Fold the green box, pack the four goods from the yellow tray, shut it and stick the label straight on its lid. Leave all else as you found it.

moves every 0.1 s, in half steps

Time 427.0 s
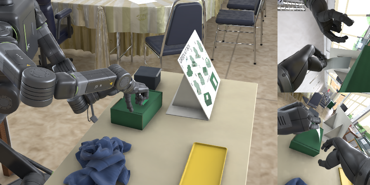C527 R497684580507599512552486584038t515520624i524574625m506573625r490540566l478539560e427624501 L489677611581517556460586532000t514458623i523448625m505447625r490457556l478458551e412686667

L499516506507506487500e515494513
L497530508510510477500e526488521
L499530510506506481500e523488512
L498522504e512492497
L494518503495494511500e503496492
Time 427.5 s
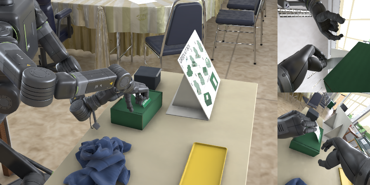C527 R497684581507599512552486584038t515520624i524574625m506573625r490540566l478539560e427624501 L489683612584505553471588537000t514458623i523448625m505447625r490457556l478458551e416684669

L488516505490490523500e495502490
L484514506489486529500e497502488
L484516506489486529500e501498488
L488516505490490525500e499500486
L490518505492492519500
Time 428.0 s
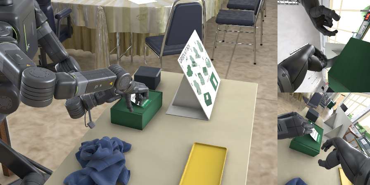C527 R497684580507599512552486584038t515520624i524574625m506573625r490540566l478539560e427624501 L486689614575528560448582526000t514458623i523448625m505447625r490457556l478458551e416684667

L490522505495494511500t501489496i499506498m500506497
L490522505
L492514505
L496504502
hold
